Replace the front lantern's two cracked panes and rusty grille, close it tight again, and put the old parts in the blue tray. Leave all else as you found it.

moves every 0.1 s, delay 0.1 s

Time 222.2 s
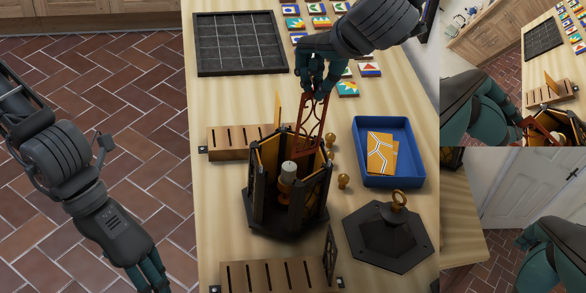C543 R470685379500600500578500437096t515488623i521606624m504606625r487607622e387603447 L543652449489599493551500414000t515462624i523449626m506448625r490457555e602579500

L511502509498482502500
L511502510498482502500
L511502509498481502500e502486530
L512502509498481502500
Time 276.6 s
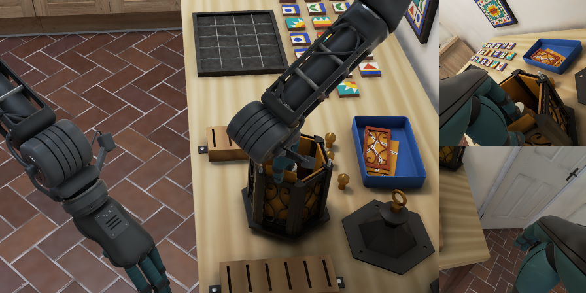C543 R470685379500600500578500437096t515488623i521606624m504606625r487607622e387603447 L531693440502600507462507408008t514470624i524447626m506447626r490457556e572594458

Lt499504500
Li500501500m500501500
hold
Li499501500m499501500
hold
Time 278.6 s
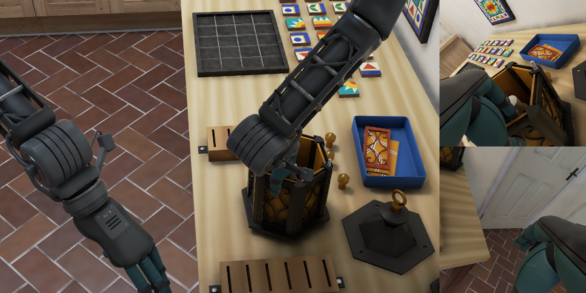C543 R470685379500600500578500437096t515488623i521606624m504606625r487607622e387603447 L531699440502600507462507408017t513478624i522445627m505446628r490457556e569596458

L500500501t500501500i500499500m500499500
Lt500504500i499497500m500497500
L501500501t500506500i499493501m499494500
L501496501t501503500i500481499m500486499r500502504
L500491501t502498500i501481499m501489498r500503506
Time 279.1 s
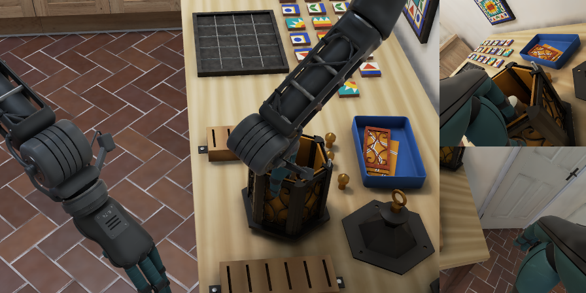C543 R470685379500600500578500437096t515488623i521606624m504606625r487607622e387603447 L531698440502600506462507408028t513482624i521440628m504439627r490458557e569596458

L500483500t502493500i502488499m502493498r500502507
L500478500t501492500i502499499r500501506
L501481500i502504499
L500488501m500501500r500500502
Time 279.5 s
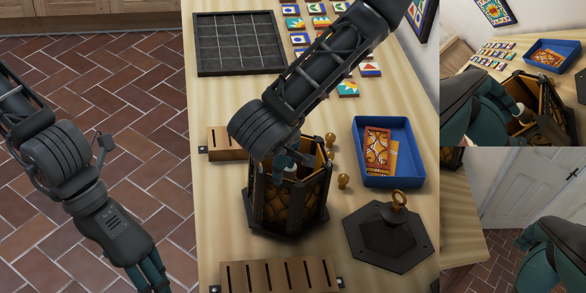C543 R470685379500600500578500437096t515488623i521606624m504606625r487607622e387603447 L531691440502600506462506408029t515475624i523430626m506432625r490460565e573594458

L500494501
hold
hold
hold
L504500497500494501500t500512500i500488500m501487500
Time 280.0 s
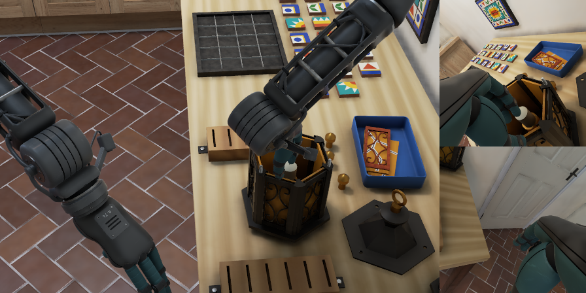C543 R470685379500600500578500437096t515488623i521606624m504606625r487607622e387603447 L531689440502600506462507408026t515474624i524433625m506433625r490460566e575592458

L508500494500488501500t500524500i500476500m501475500
L513501492500484500500t500528500i500473500m500473500
L514501492499482500500
L515500492499481500500
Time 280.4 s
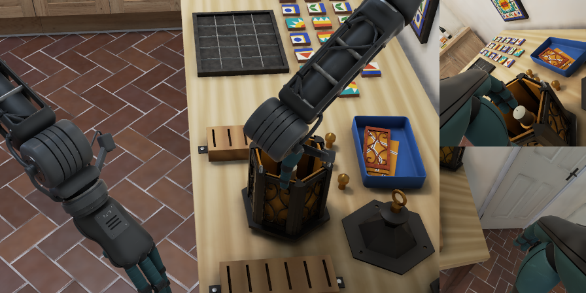C543 R470685379500600500578500437096t515488623i521606624m504606625r487607622e387603447 L535689438500600507480506402076t515498625i524407626m506407626r490460566e578592461

L516500492500481500500
L516500492500481500500e509497507
L515500492499481500500
L516500492499481500500
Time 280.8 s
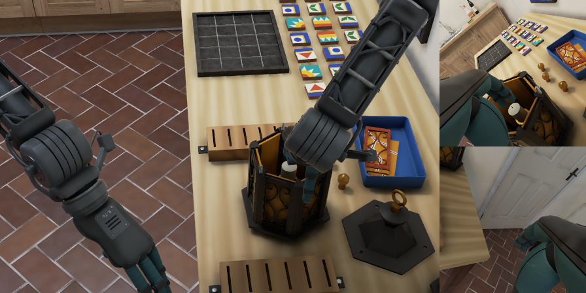C543 R470685379500600500578500437096t515488623i521606624m504606625r487607622e387603447 L541689434499600506509506401086t515504624i524403625m506403626r490460566e582591465

L516501493499481500500
L516501493499481500500
L516500494500481500500
L517500494500481500500
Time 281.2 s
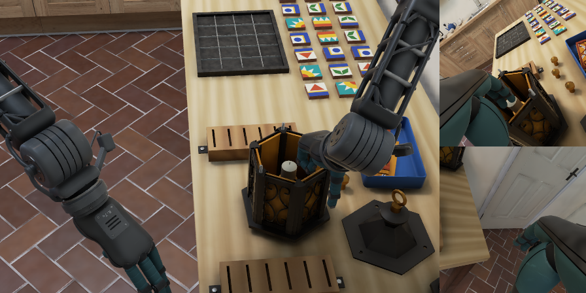C543 R470685379500600500578500437096t515488623i521606624m504606625r487607622e387603447 L548689431498600504537505407086t515504624i524403625m506403626r490460566e585591470

L517500495499481500500
L517500496499481500500
L517500497499481500500e508497511
L517501497500481500500
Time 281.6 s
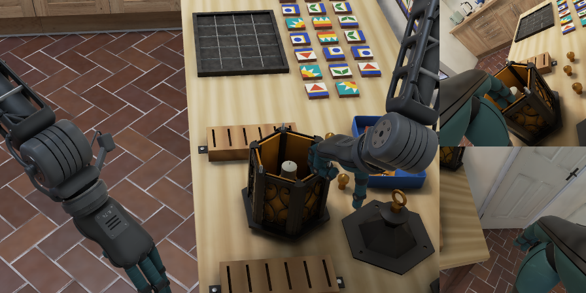C543 R470685379500600500578500437096t515488623i521606624m504606625r487607622e387603447 L555689429497600503559504419086t515504624i524403625m506403626r490460566e587591474

L517500498500481499500
L516501500499481499500
L518500500499481500500
L518500501500481500500
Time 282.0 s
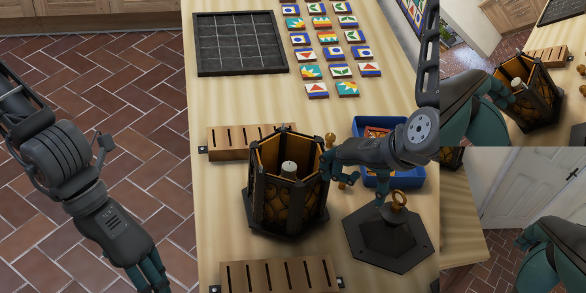C543 R470685379500600500578500437096t515488623i521606624m504606625r487607622e387603447 L562690428498600502580503440086t515504624i524403625m506403626r490460566e590590480

L517501503500481500500
L516501505499481500500
L517500506499481499500
L516500506500481499500e508495520
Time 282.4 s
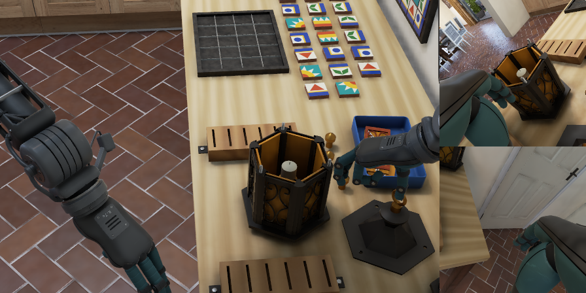C543 R470685379500600500578500437096t515488623i521606624m504606625r487607622e387603447 L570690430498600500595502469086t515504624i524403625m506403626r490460566e594590490

L516501506500481500500e507495519
L515502507500481500500e506496520
L515503508500481500500
L515504507500481500500
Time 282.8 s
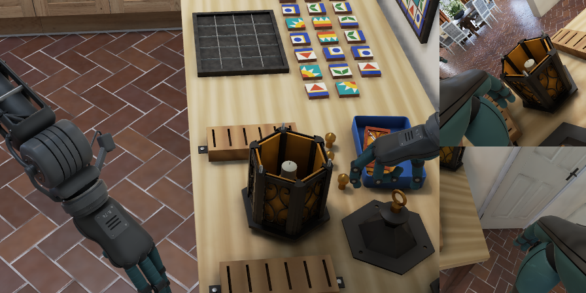C543 R470685379500600500578500437096t515488623i521606624m504606625r487607622e387603447 L577690433498600500600502497086t515504624i524403625m506403626r490460566e596588498

L515505507500481499500
L514508507500481499500
L512510506500480500500
L510512504500481500500
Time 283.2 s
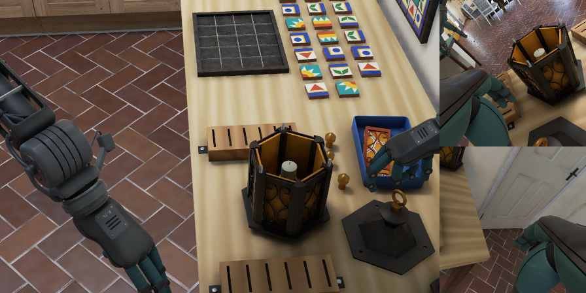C543 R470685379500600500578500437096t515488623i521606624m504606625r487607622e387603447 L583693436499600500597501526086t515504624i524403625m506403626r490460566e596589506

L508514503500481499500
L505514502500483499500
L502512502500486500500
L501507500
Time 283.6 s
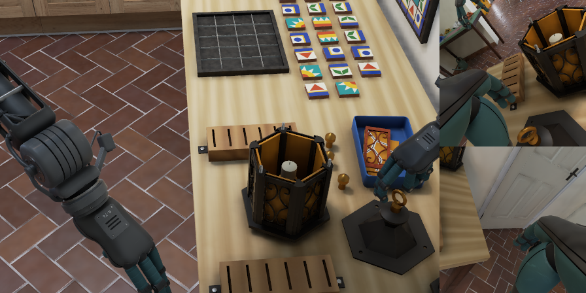C543 R470685379500600500578500437096t515488623i521606624m504606625r487607622e387603447 L586699437500600500586500551086t515504624i524403625m506403626r490460566e594591510

L500502500499498500500
hold
L500500501
Le502497498
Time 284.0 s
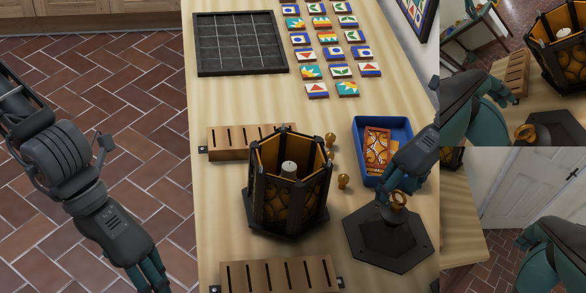C543 R470685379500600500578500437096t515488623i521606624m504606625r487607622e387603447 L586700437500600500584500555086t515504624i524403625m506403626r490460566e594591510

hold
hold
hold
hold
hold
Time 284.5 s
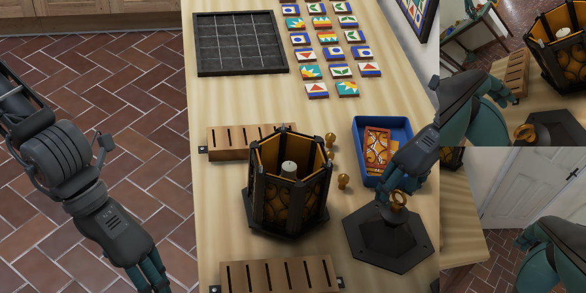C543 R470685379500600500578500437096t515488623i521606624m504606625r487607622e387603447 L586700437500600500584500554086t515504624i524403625m506403626r490460566e594591510

L499510500t500494500i500505500m500504500
L499521500
L498529500t500495500i500505500m500504500
L499533500t500495500i500505500m500505500
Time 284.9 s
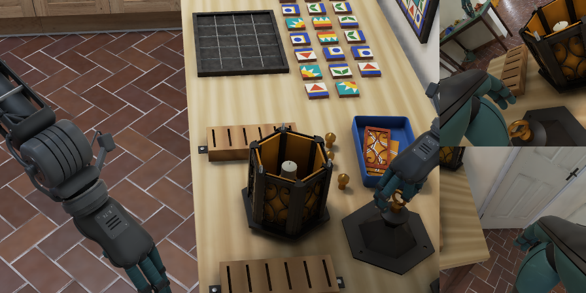C543 R470685379500600500578500437096t515488623i521606624m504606625r487607622e387603447 L586706437500600500584500554076t515499624i524408625m506407626r490460566e592594508

L499531500t500495500i500505500
L499525500501500499500t500495500i500505500m500505500
L500513500t500495500i500505500m500505500
Lt500495500i500505500m500505500
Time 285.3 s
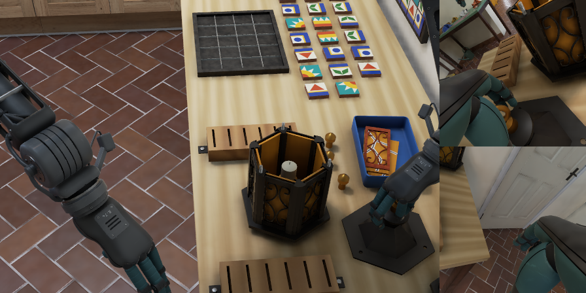C543 R470685379500600500578500437096t515488623i521606624m504606625r487607622e387603447 L586718437500600500584500554065t515493624i524414625m506412626r490460566e585602500

L501500501t500496500i500505500m500505500
Lt500496500i500505500m500505500
Lt500496500i500505500m500505500
Lt500496500i500505500m500506500
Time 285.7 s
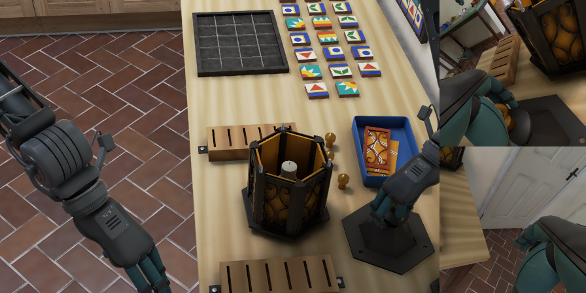C543 R470685379500600500578500437096t515488623i521606624m504606625r487607622e387603447 L586718437500600500584499554054t515489624i524420625m506419626r490460566e584602499

Lt500501500i500505500m500506500
Li499500500m500506500
Lt501483498i499507499m500507498r500500499
Lt503465492i499514497m500513495r500500497
L500500500t504453484i498522494m500519492
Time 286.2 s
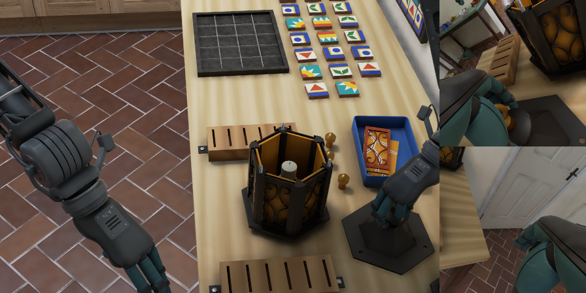C543 R470685379500600500578500437096t515488623i521606624m504606625r487607622e387603447 L586718437500600500584499554049t515488624i523424625m506424626r490460566e584602499

Lt504457485r500500497
Lt505457484i497526493m500522492r500500497
Lt505464486i497528493m500517495
Li497527493r500499497
